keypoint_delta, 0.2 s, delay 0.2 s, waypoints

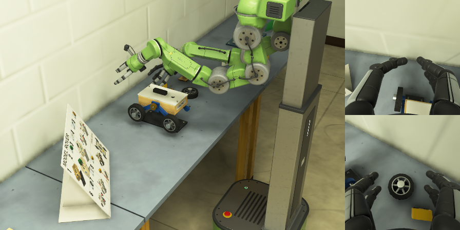R -103 1198 2269, -75 65 -10, -14 0 99, 103, tips 18 -60 147, 18 59 147, -18 59 147, -18 -59 147. L -244 1032 2029, -69 65 31, 39 -3 92, 19, tips 18 38 146, 18 2 139, -18 -61 146, -18 61 147. Base. Camera 1293, 0 53 85, 100 0 0

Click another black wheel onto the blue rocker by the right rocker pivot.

R495516496502499493498500502t500500500i500500500m500500500r500500500 L501502506499499504496498495t500500500i500500500m500499500r500500500 B500500500
